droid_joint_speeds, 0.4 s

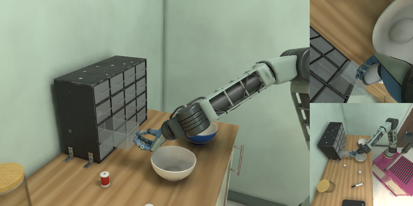R joints -33 20 53 102 -78 43 -94, 535 579 118, 71 71 1, 1 0 -100, 0, tips 13 35 103, 17 45 105, 3 46 106, -10 46 102, -23 41 92. Camera -221 816 569, 86 -34 -39, -36 -93 0

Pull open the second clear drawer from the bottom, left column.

[0.01, -0.01, 0.00, 0.01, 0.00, -0.01, 0.01, 1.00, -0.007, -0.050, 0.020, 0.003, 0.031, 0.012, -0.002, 0.023, 0.009, -0.001, 0.010, 0.002, 0.000, 0.005, 0.000]
